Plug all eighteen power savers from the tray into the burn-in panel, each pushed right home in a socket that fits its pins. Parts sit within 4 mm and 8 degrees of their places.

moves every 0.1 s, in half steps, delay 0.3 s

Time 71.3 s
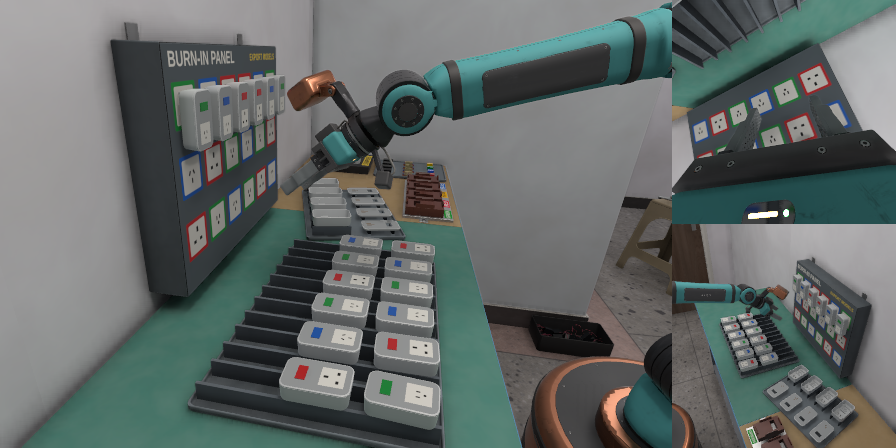C523 R485559419430571511468483407069

R512542378490490453500
R513544380490490453500
R512542381490490453500
R512542384492488452500
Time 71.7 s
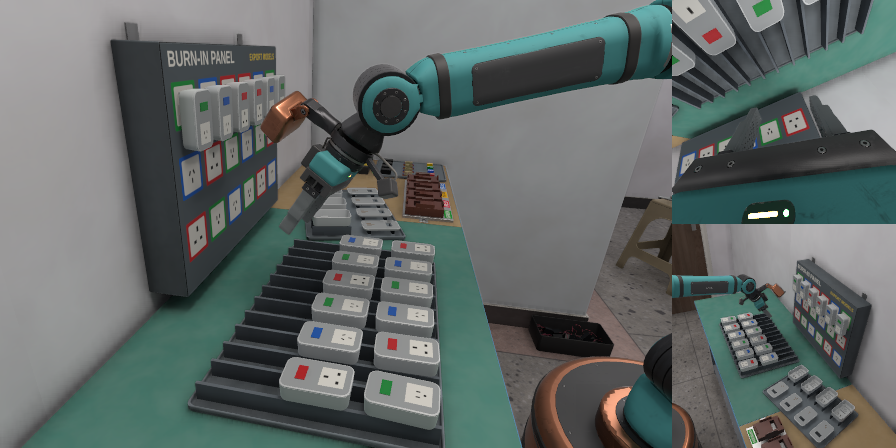C523 R487567398452588504469487406069

R511542388493488453500
R513544391495488452500
R512546395496488453500
R513548402496488453500
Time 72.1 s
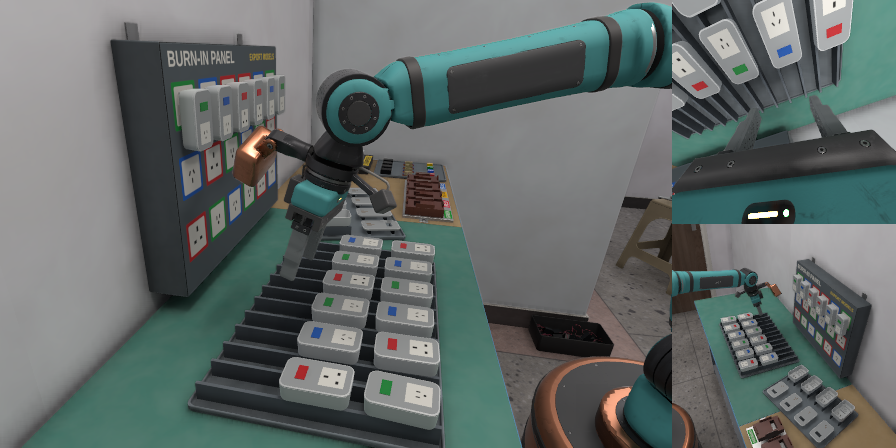C523 R490575378479598498472492404069

R509548415496490462500
R509546429497492469500
R506538452499494479500
R503532469500496486500
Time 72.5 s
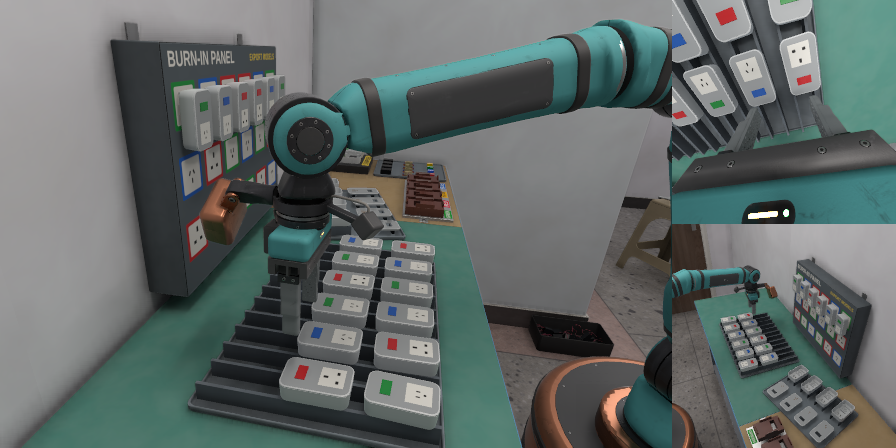C523 R492583361506600496477498403069

R503522483
R501516493
R501506499499500499500
R501502501
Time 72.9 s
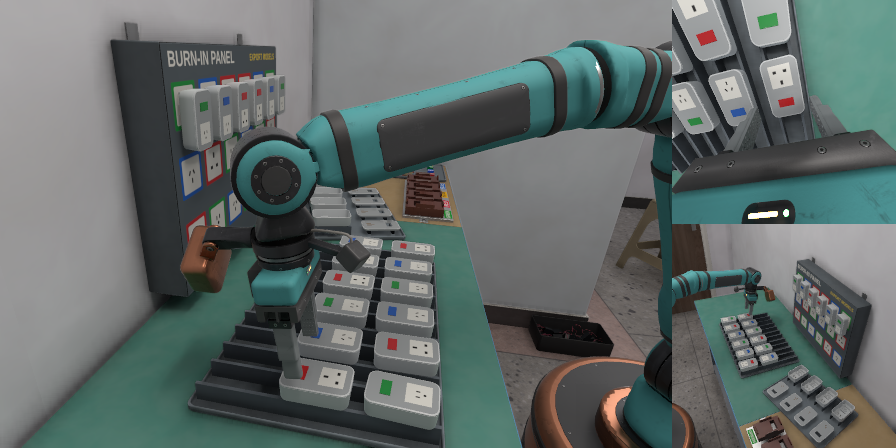C523 R493590354516599497480500402069

hold
hold
hold
hold
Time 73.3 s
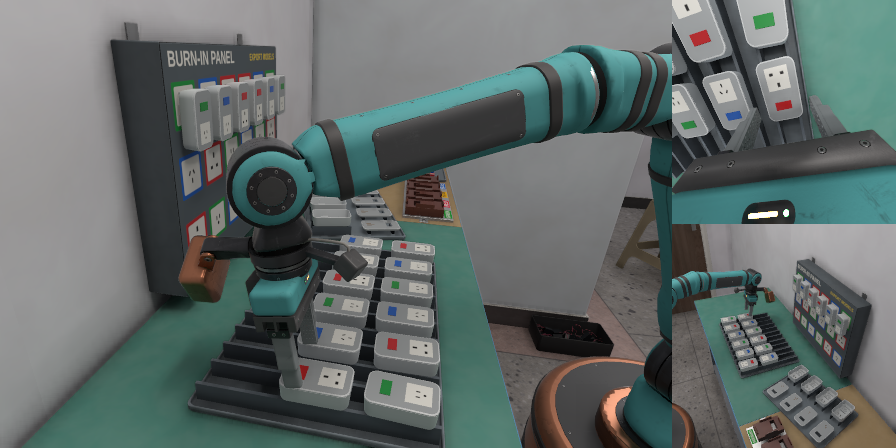C523 R493591353517599496480500402069

hold
R501498501
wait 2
R501506501
R501516501
R501532501
R501540501
R501538501
R501530501
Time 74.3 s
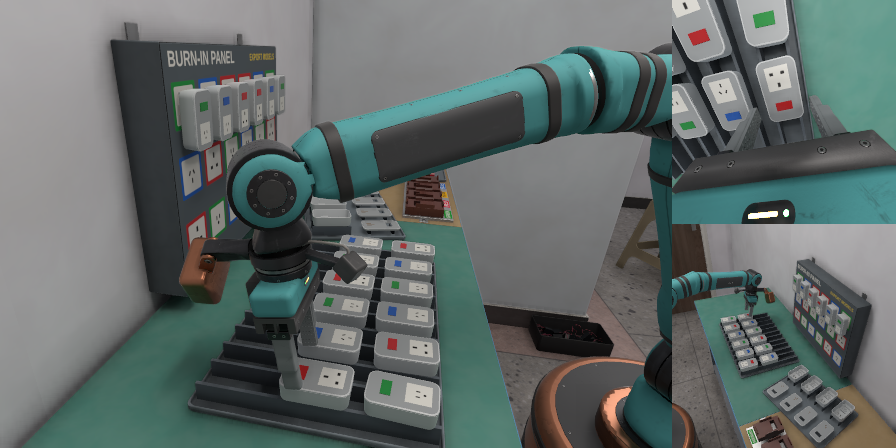C523 R493593354517599496480500402069

R501518499
hold
hold
R501496501
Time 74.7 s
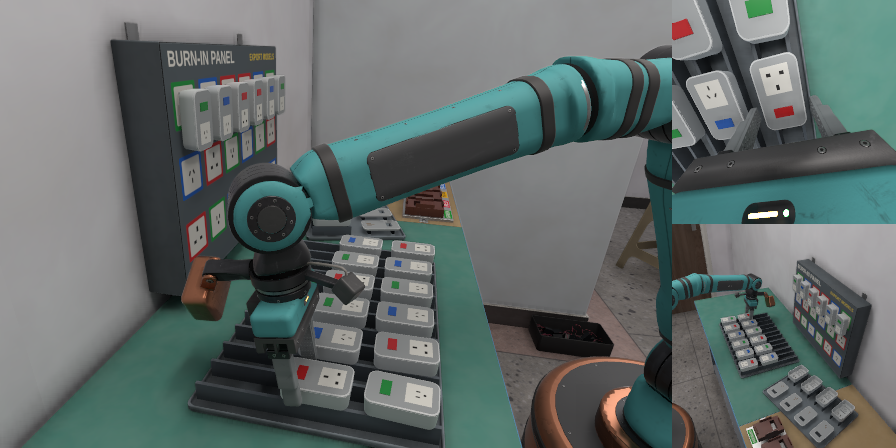C523 R493599354517599496480500402069

R501496501500500500478
hold
hold
hold
